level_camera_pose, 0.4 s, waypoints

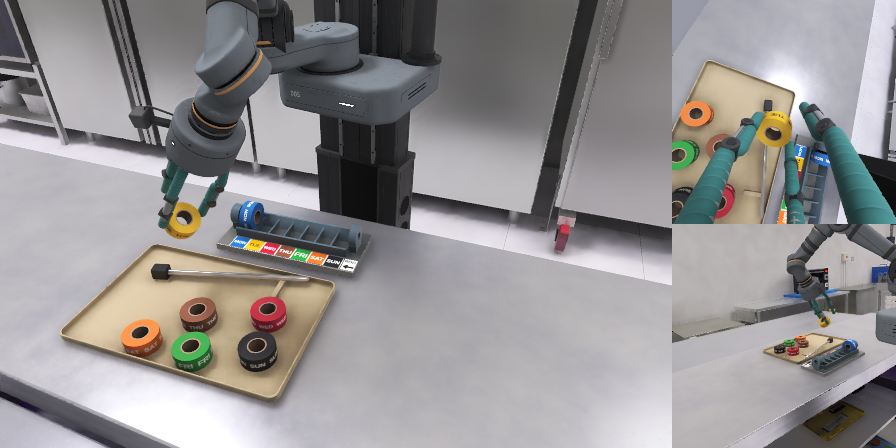R -272 438 697, -48 84 27, -54 -52 66, 65. Base. Camera 592, -2 57 82, 100 3 0
R432609424452584527446448566065 B500500500

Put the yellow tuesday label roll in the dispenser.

R449609442424554537457416534061
